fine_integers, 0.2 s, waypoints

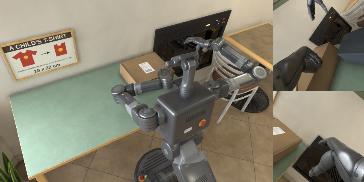R 460 -410 251, 46 10 -88, 86 18 47, 96, tips 15 -12 123, 22 106 124, 4 106 125, -13 107 122, -28 103 103. L 391 -138 127, 48 -11 -87, -63 64 -43, 0, tips 14 -45 123, 23 -52 126, 4 -51 125, -13 -51 122, -27 -53 109. Base. Camera -487 655 1157, 59 -38 -71, -51 -86 4
45994,-40987,25052,17555,21605,5471,9600,1466,-1199,12280,2152,10594,12394,367,10626,12549,-1264,10676,12183,-2790,10349,10272,39117,-13753,12696,-10940,24643,-4286,0,1404,-4474,12284,2264,-5231,12584,387,-5092,12523,-1264,-5069,12173,-2727,-5317,10938,0,0,0

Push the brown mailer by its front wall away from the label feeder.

46020,-40976,25055,17555,21606,5470,9600,1466,-1237,12348,2142,10627,12463,373,10648,12545,-1272,10696,12177,-2821,10469,10173,38332,-13785,10405,-11095,24460,-4221,0,1390,-4458,12206,2216,-5001,12501,406,-5007,12461,-1267,-5085,12181,-2731,-5311,10938,-8,2,-1
